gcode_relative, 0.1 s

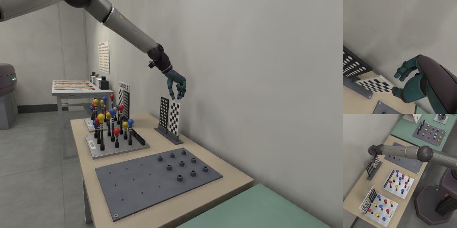R 748 228 1054, 3 -24 -97, 99 16 -1, 20, tips 15 30 125, 23 64 126, 6 64 125, -10 40 66, -22 39 60. Base. Camera 369 -553 1208, 40 87 -27, 91 -40 8

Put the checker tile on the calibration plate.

G91 G1 X-0.1 Y0.0 Z-0.3 A0.0 B0.0 C0.0 S19.6
